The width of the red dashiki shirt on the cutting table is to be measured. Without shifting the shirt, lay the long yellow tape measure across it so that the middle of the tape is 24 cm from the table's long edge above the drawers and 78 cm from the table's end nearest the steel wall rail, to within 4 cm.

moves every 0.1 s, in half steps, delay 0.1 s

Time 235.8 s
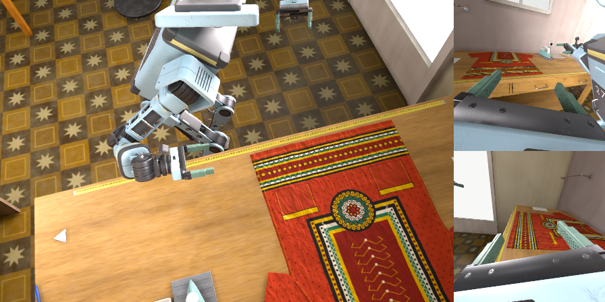C562 R472777393598507518519464409110e381818435 L547776530491507401401512510110e520807645

hold
E510497
E535491
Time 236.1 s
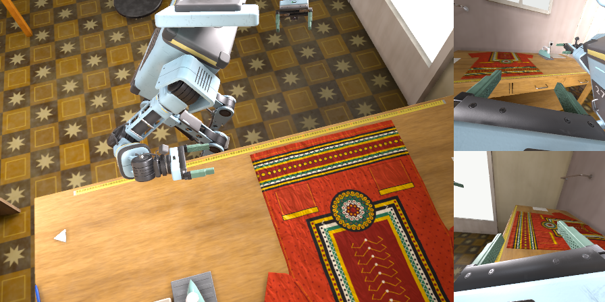C562 R472777393598507518519464409110e381818435 L547776530491507401401512510110e520807645

E569482
E596475
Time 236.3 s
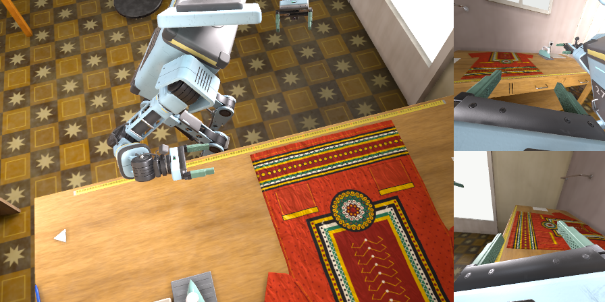C562 R472777393598507518519464409110e381818435 L547776530491507401401512510110e520807645

E607472
E598474
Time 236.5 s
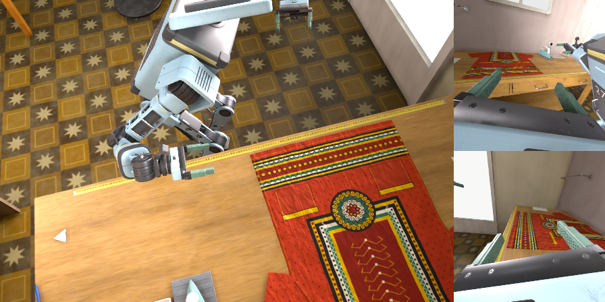C562 R472777393598507518519464409110e381818435 L548776530491507401401512510110e520807645

E570482
hold
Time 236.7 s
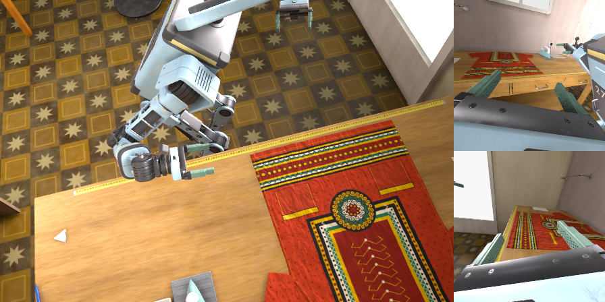C562 R472777393598507518519464409110e381818435 L548776530491507401401512510110e520807645

hold
hold
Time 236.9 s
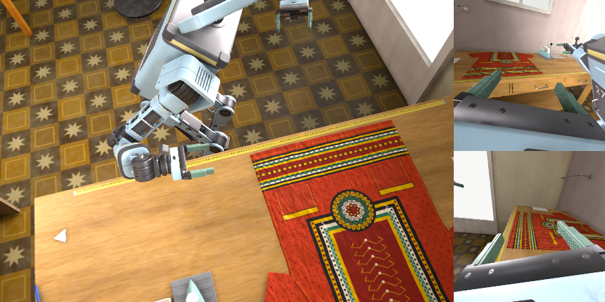C562 R472777393598507518519464409110e381818435 L548776530491507401401512510110e520807645

hold
hold
hold
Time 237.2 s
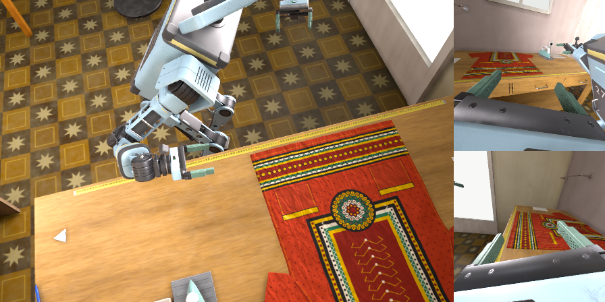C562 R472777393598507518519464409110e381818435 L548776530491507401401512510110e520807645

hold
R500494500 L500494500
R500482500e516504493 L500480500e500488496
R499466502e525500490 L498462499e497474493
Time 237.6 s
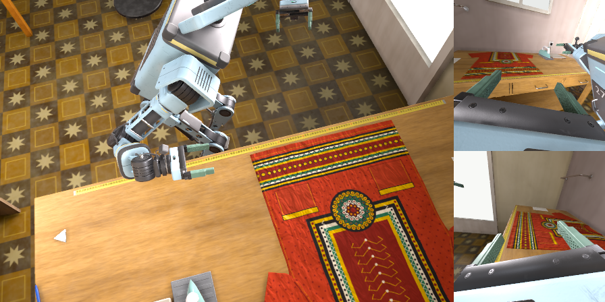C562 R472777393598507518519464409110e380818434 L547775530491507401401512510110e520807645

R500454500e522486488 L500452500499500497500e497462493
R500448500500500500500e518476483 L499448502e501458494
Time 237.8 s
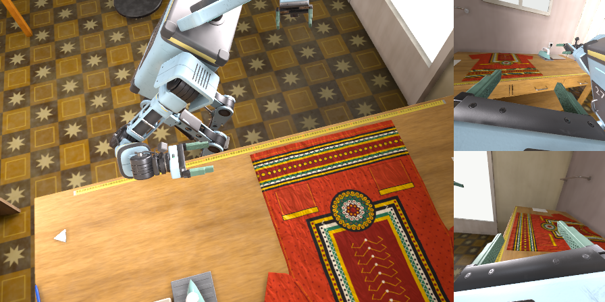C562 R471773393598507518519464409110e383818433 L547771530491507401401512510110e520804644

R500448500e515474483 L499446502e501460494
R500456500e515474488 L500454500e499462494
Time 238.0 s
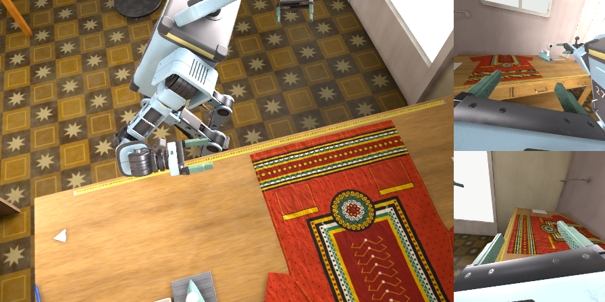C562 R471768393598507518519463409110e385815431 L547767530491507401401513510110e520800644

R500460500e514476492 L501462498e496464495
R500470500e517480496 L501472498501500503500e492468495
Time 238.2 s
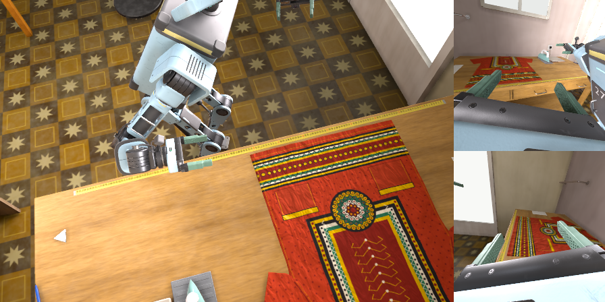C562 R471761393598507518519463409110e387812430 L547759530491507401401514510110e520795643

R503484499e516488501 Le488478497
Re512498500 L502500501
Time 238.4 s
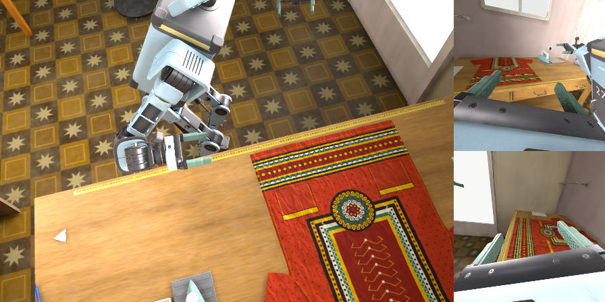C562 R471758393598507518519463409110e389810429 L547756530491507401401513510110e519792642

R500502500
hold
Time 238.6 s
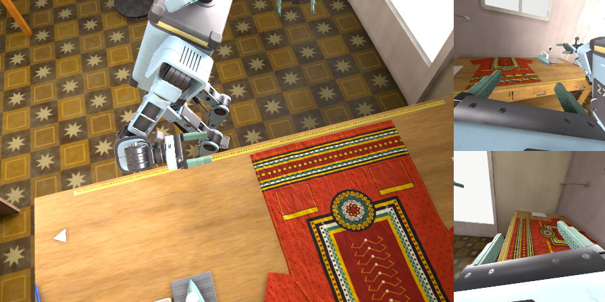C562 R472757393598507518519463409110e390810429 L548756530491507401401512510110e518791642

L498496499
hold
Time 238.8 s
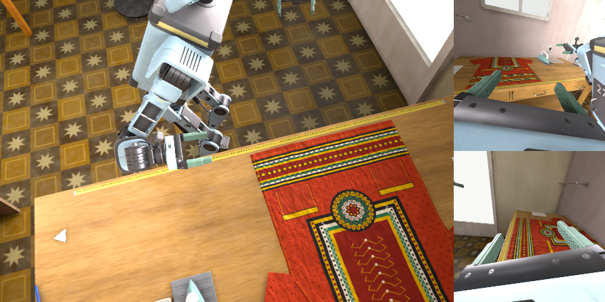C562 R472758393598507518519464409110e390810429 L548756530491507401401512510110e518791642

R506502499502500501460
R511508497503502502460
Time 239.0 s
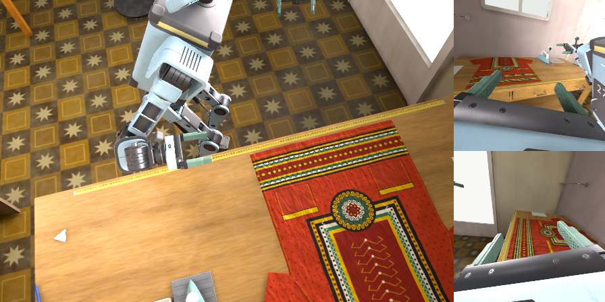C562 R472758393598507518519463409110e390810429 L547756530491507401401512510110e518791642

R522520495507508504460
R539534491512514507460
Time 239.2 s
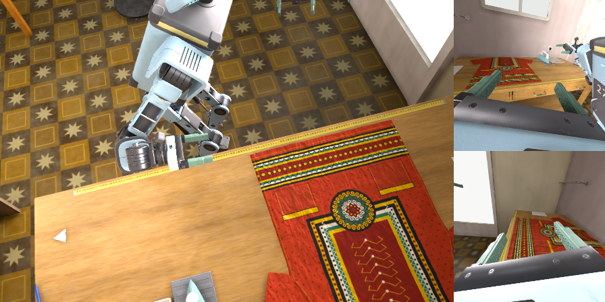C562 R473758392598508517519465408091e390810429 L547756530491507401401512510110e518791642

R556546486516518512460
R568556481519522514461
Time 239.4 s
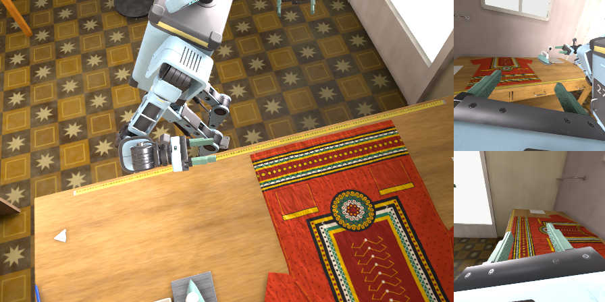C562 R476761392599509514516468407069e390810431 L547756530491507401401512510110e518791642

R574564480522526514500
R575568481522526514500
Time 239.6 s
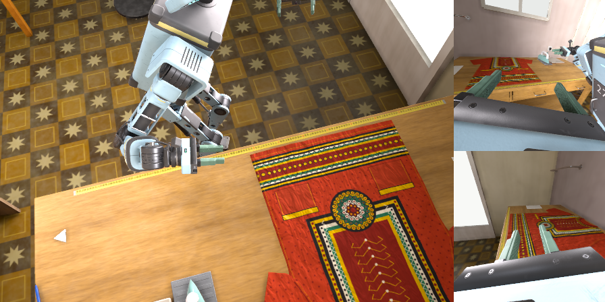C562 R484768390599514506509476403033e389810431 L547756530491507401401512510110e518791642

R577568482521526516500
R577568482523526517500e514488462
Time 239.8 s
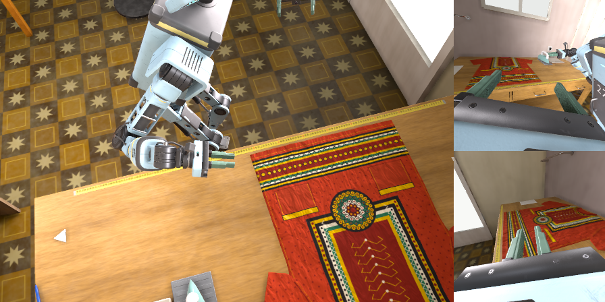C562 R493775388598519498501485401023e388809430 L547756530491507401401512510110e518791642

R580562489521522516500e531496454
R587556500515518517500e549500441
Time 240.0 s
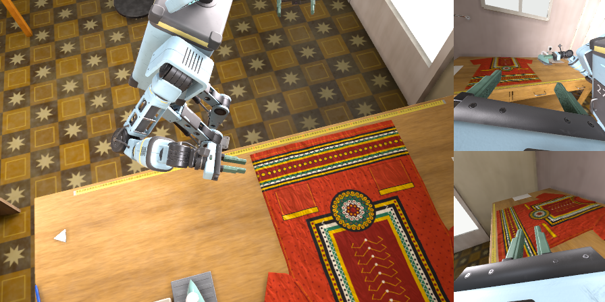C562 R501783386596525490492493401023e389807426 L547756530491507401401512510110e518791642

R592548515512512519500e563500433
R595538529506504520500e578498428
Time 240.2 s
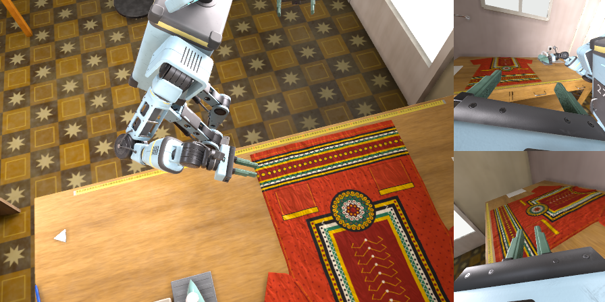C562 R508788386595530487487497401023e394807420 L547756530491507401401512510110e518791642

R595528536504500519500e587490425
R595528541504498519500
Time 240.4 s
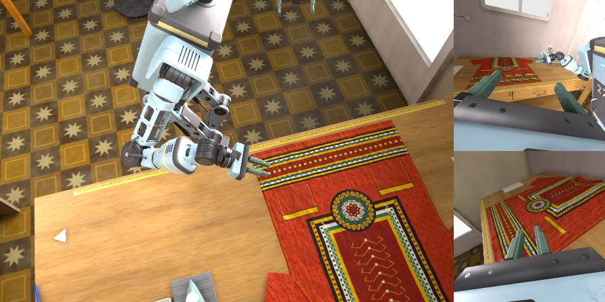C562 R521793389591538485484500401023e403807412 L547756530491507401401512510110e518791642

R594526542504498519500
R594524542504498519500
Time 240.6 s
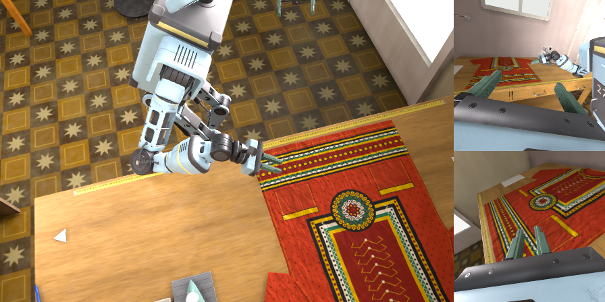C562 R531796393588545486484500401023e413805404 L547756530491507401401512510110e518791642

R589524539503498518500
R583522538501498517500
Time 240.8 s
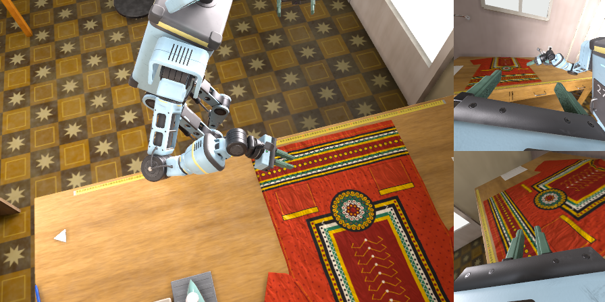C562 R542799398585551487485500401023e424802397 L547756530491507401401512510110e518791642

R582522539501496517500e610502494
R585524546504494517500
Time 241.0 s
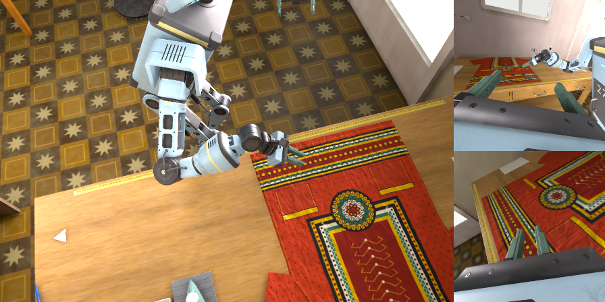C562 R551802401581557487485500401023e436800393 L547756530491507401401512510110e518791642

R586526559503490514500
R579528570501486510500
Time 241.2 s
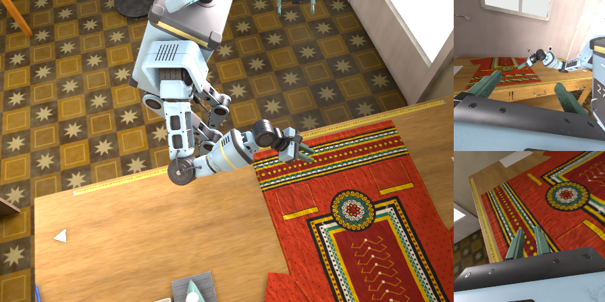C562 R560805406578562489486500401023e448802395 L547756530491507401401512510110e518791642

R572528578500482507500
R566528579500482507500
